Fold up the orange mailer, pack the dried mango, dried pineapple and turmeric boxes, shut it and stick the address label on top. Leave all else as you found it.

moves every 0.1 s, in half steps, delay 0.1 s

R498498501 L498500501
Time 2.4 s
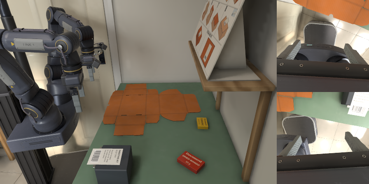C528 R437596420500600500515500401110e359531431 L429605509500600500515500401110e377529565

B502496495
B507485483
B513471467
B518457452
B520448442
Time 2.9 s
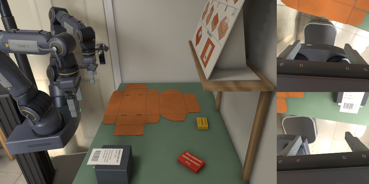C528 R435595404500600500507500400110e359531422 L435605494500600500507500400110e388529554

L499498498 B522442436
B521446439
B519452446
B515462457
B511474470
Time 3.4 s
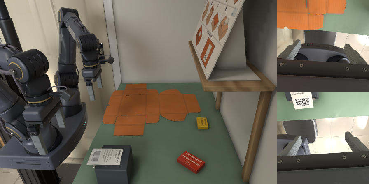C528 R428596367500600500488500401110e357531401 L444605454500600500488500401110e408529526

B505490487
hold
hold
hold
hold
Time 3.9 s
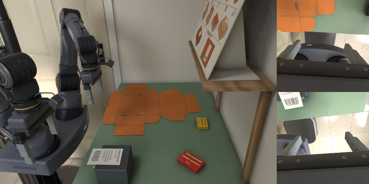C528 R425595360500600500484500401110e355531394 L445605448500600500484500401110e413529517

hold
hold
R502500506500498500500 L501500507500500500492
R521506516493484501500 L515506530498498501500
R546512532486468502497 L531514558497498503487
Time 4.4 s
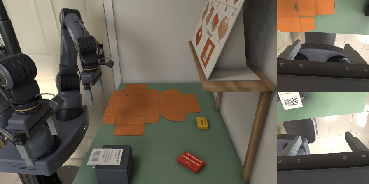C528 R426596360500600500485500401110e355531394 L445605448500600500484500401110e413529517

R573520551481450503500 L547522583494496505500
R590526562477438504500 L556526599494496505483
R598530566474434504500 L558528605494496505500
R601530566474432504500 L558528608493496504495
R598530566476434502500 L558526605493496504500
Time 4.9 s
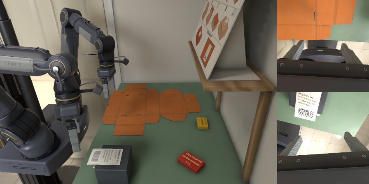C528 R449603375502598478539479410107e371531383 L460612473495600494488493401088e410530529

R601530566476432502496 L560526607494494505495
R601530566476432502500 L560526607495494504500
R601530566476432502500 L558528605495496504497
R603528568474432504500 L557528607494496505500
R603528568474432504500 L557526604494496505500
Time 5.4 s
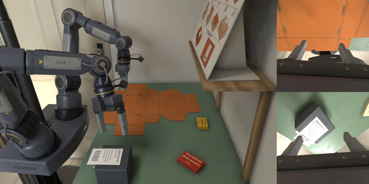C528 R473610391515592464579467449103e393534380 L474619498491599489492488401080e411531532

R604530569474432504500 L551522591495496504500
R603530568476434502496 L539518570497498503500
R604528569476432502500 L521510540498498501500
R603528568474432504500
R602528570474432504500
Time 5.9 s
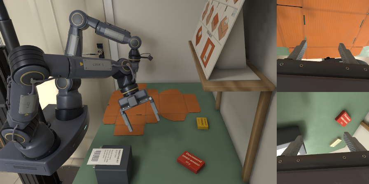C528 R503619411538583460593467517099e423545387 L484624516488598485495484401080e419534533

R602528570476434502500
R604528569476432502500e570552532
R603530568476432502496e566556531
R601528569476432502500e561558535
R601528572476434502500e557562538
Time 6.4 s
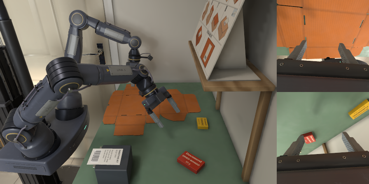C528 R529627430556577470566480573095e441558397 L484623515489598485495484401080e419534533

R602528573476432502500e555568540
R601528572476432502500e552572542
R583522558477442501500e542566537 L497498500
R563518543484456500500
R535508523492476499500
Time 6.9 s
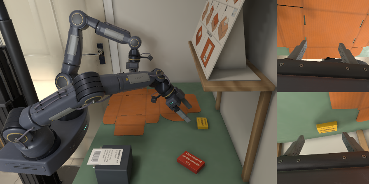C528 R551634447565575487520499598095e452575407 L484623516489598485495484401080e419534533

hold
hold
hold
hold
hold
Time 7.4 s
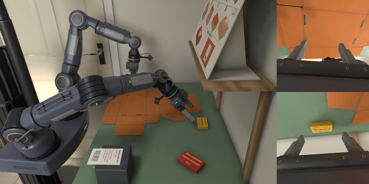C528 R553634448566574489517500599095e453576408 L484623516489598485495484401080e419534533

R497496497 L497498497
hold
R497496497
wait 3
R513516494
R531534490
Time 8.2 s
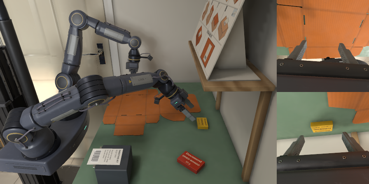C528 R553634448566574489517500599095e453577408 L483623515489598485495484401080e419534533

R541548486 L499498498
R541546489500498500483
R535542491
R529532494
R516516497
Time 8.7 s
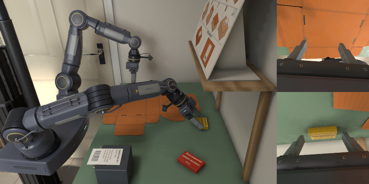C528 R563646445566575489516500599095e458590413 L484623515489598485495484401080e419534533

R504504499
hold
R497498497502502499489
hold
R499498498500500500500
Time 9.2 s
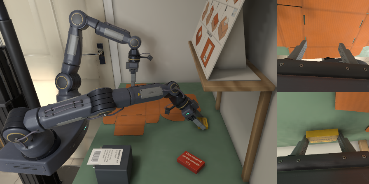C528 R565647445566574489516500599070e458591414 L483623515489598485495484401080e419534533

hold
R499498498500500500497
hold
hold
R492470499
R482440500
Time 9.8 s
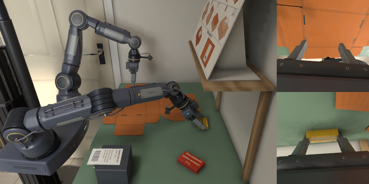C528 R565647445566575489517500599069e458591414 L483623515489598485495484401080e419534533

R456412501500504497500
R430412495500510500500e468414459
R409426465500530500500e461412457
R400450433500550500500
R398472411500564500500
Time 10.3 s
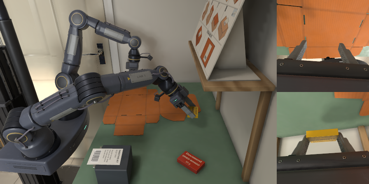C528 R548627439563574477535500594069e450569405 L483623515489598485495484401080e419533533

R397478407500570500500
R396482402501572502500
R394480404498572501500
R394482404498572501500e473472478
R395484408498570501500
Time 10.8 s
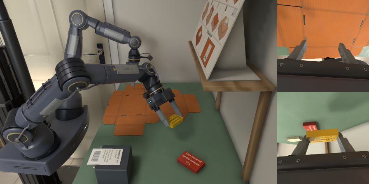C528 R522622415539574445582499557069e440557400 L483623515489598485495484401080e419534533

R399498413501568502500
R410514422501562502500
R444550450498540501500
R478582477498518501500
R496596495
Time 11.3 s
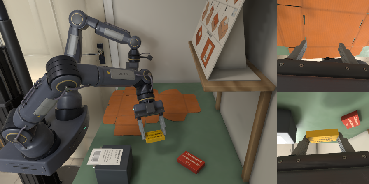C528 R505628400513574434598500519069e437555396 L483623515489598485495484401080e419534533

R502586499e534542500
R500568500
R499548498500500500515
R497524500 L497498500
hold
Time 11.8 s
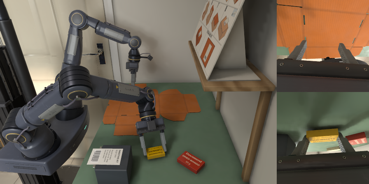C528 R505646399512574434598500518069e444563396 L483623515489598485495484401080e419533533

hold
hold
hold
R500492500
R497468500
R496436501
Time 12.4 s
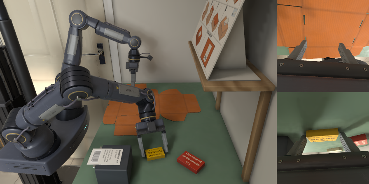C528 R505647399512574434598500518084e445563396 L483623515489598485495484401080e419533533

R494408500
R494396500
R494400500
R494422500e476478494
R496454498
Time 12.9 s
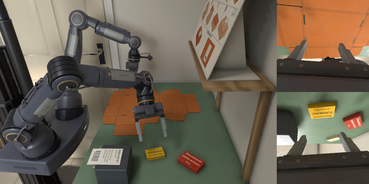C528 R504625400513574434598500519084e437554396 L483623515489598485495484401080e419533533

R497482497
hold
hold
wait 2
R497500500
R497500503
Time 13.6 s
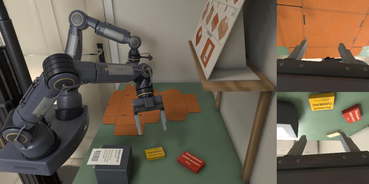C528 R504620399512574434598500518084e435553395 L483623515489598485495484401080e419534533

hold
hold
hold
R485506526510502497473 L498508501
R471514559522504495460 L498518501
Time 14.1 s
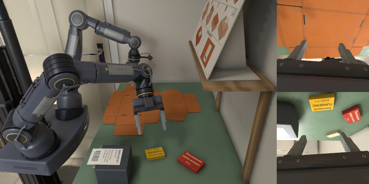C528 R503620401512575435598499518084e435552395 L483624515489598485495484401080e419534533

R457522597533506493460 L500530503
R448528618539508493460 L501536502
R442532629543510492500 L501544502
R438532634545510491460e496494501 L500548503
R440530636546510489460 L500550503
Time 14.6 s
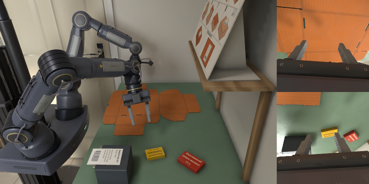C528 R490628431515591462599487509043e432550397 L484634516489598485495484401080e424535532

R443530633545510491460 L500548500
R443534633546510492472 L500544500
R447540622542508493500 L497536500
R459560593532506494500 L497528500
R474578559520504496500 L499522498
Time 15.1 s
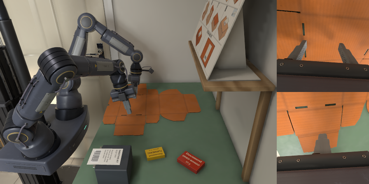C528 R477638462520598495598480495000e434550400 L484645516489598485495484401080e430538532

R488572526511502498500e529528512 L499518498
R494552505 L497514497
R494528487 L494512490
R490514477 L489512478
R486512462 L483510465
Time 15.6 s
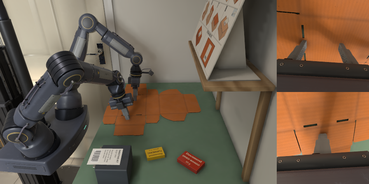C528 R475648465522598501597478493000e437552401 L484647516490599487495486401081e431538531

R481514450 L478510453
R480514446 L477510449
R480516446 L476510450
R481516450 L477510454
R484516456 L479510460
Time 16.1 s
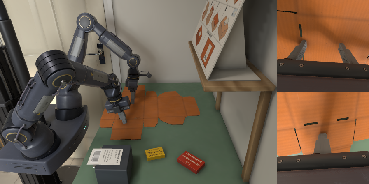C528 R471648456522598501597478493000e432549394 L480647506490599488495487401080e430537528

R488514468 L485510473
R492510478 L490510485494502502500
R488492489 L494514492503502503500
R476472502497500503500 L495520494511502501500
R451474529503498500500 L496524495516500500500
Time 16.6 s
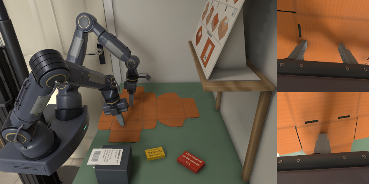C528 R468646453521598500598479493000e428547392 L479647503490599494494493400080e430536525

R425488551507496499500e485482516 L496526498514502501500
R411502563510496499500e490484525 L496522498507502502500
R408504565513498500500e490486532
R410504564511498501500
R411504563510498499500
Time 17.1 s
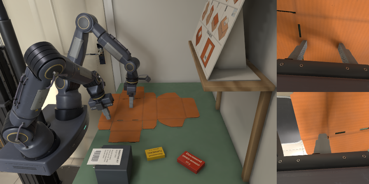C528 R449645466522597508598479493000e426544397 L479648503491600501494500400079e431536522

R422504556510498499500
R439502542508498501500
R467500523
R487500509
hold
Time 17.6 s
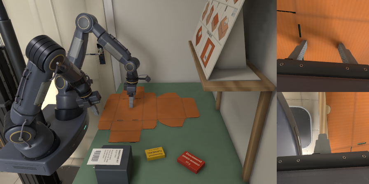C528 R434646477522597514598479493000e423541407 L479648503491600501494500400079e431536522

hold
hold
hold
R503500500
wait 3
R503522500
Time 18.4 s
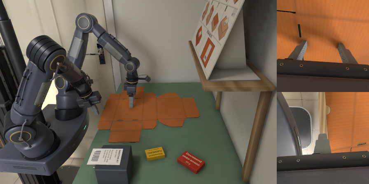C528 R434646477521597515598480493000e424541407 L479648503491600501494500400079e431536522

R506540498
R511538498
R517518499
R514506498
R506498498
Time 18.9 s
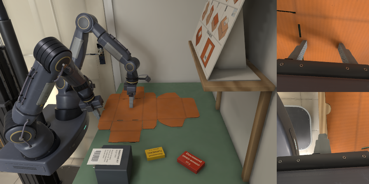C528 R437652477521597514598480494000e427543410 L479648503491600501494500400079e431536522

R504486499499500498500
R506474500
R510458499
R520446499
R536438499e488494458
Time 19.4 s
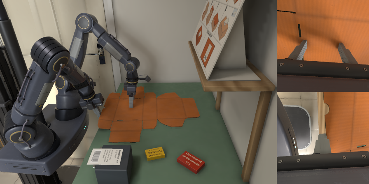C528 R438647476521597514598480494000e425542406 L479648503491600501494500400079e431536522

R553434497
R574444497
R588462496
R594492493
R590514494
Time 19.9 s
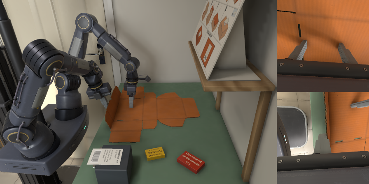C528 R454634475521597514598480494000e426544399 L479648503491600501494500400079e431536522

R574530494
R551534496
R527522498
R511504498
R505474496
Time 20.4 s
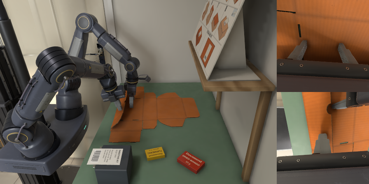C528 R466639475521597514598480494000e432549400 L480648503491600501494500400079e431536522

R497442490e474484475
R480426467503500500500
R460430444506500500500
R445454418508500503500
R438478403510500505500
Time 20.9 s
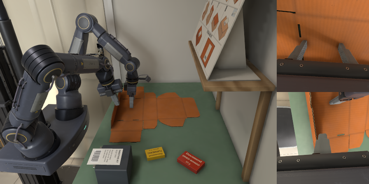C528 R461626467521596517598480493000e418542387 L480648503491600501495500400079e431536522

R436494394509500508500
R437506401509500508500
R444540422508500506500
R454574452
R468586478
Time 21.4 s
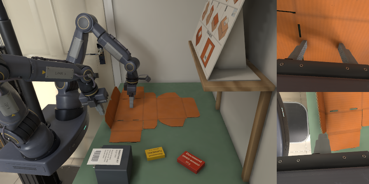C528 R447630443516596525599485492000e395538374 L480648503491600501495500400079e431537522

R480574496
R490546501501500502500
hold
R500500500500500500500
hold
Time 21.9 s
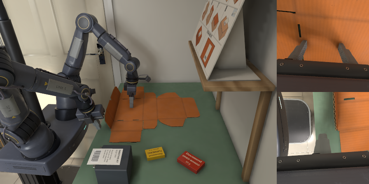C528 R443642442515596525599486492000e401540374 L480648503491600501495500400079e431536522

R501500504
R508504525
R515506542498498501500e558514516
R533500535e557520509
R550490518500498506500
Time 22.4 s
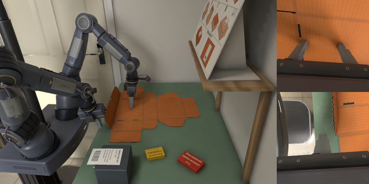C528 R445643446515596525599487492000e407541376 L480648503491600501495500400079e431536522

R566482509499498508500
R575478514501498510500
R574478531502498511500
R566482549500498513500
R547490568501498510500
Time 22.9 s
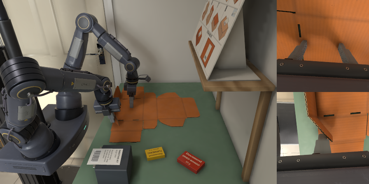C528 R462638452506597525600496494000e424550378 L480648503491600501495500400079e431536522

R531500579500500506500
R504510581500500503500
R484518580
R471520564
R467516541
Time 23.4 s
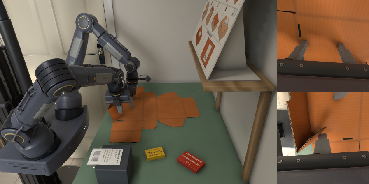C528 R465640472501597525600500495000e436554392 L480648503491600501495500400079e431536522

R476510521
R490498506
R503468497
R509436492500500500510e480488480
R517406486500500500509e473482478
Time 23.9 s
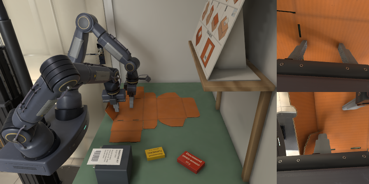C528 R462638475501597525600500495000e434552392 L480648503491600501495500400079e431536522

R525396476496500501514e473480484
R549422453483494501500
R572464428470490502500
R589498413463488503500
R592516408462488501500
